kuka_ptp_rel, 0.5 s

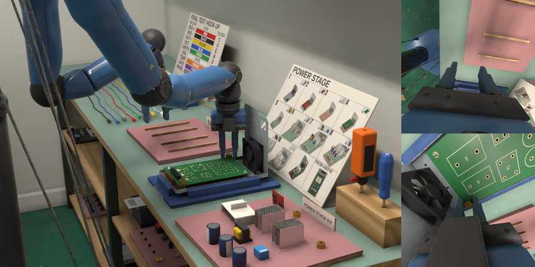R joints -33 28 60 0 -88 143, 520 67 63, 0 0 -100, -94 34 0, 23. L joints 7 -8 122 0 -113 -97, 368 252 137, 0 0 -100, 100 0 0, 50. Torso joints 729. Base. Camera -138 -1462 704, 33 88 -33, 93 -36 -3

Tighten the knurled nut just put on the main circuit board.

R: PTP_REL {A1 -0.09, A2 -0.46, A3 1.72, A4 0.11, A5 -1.23, A6 -62.36}
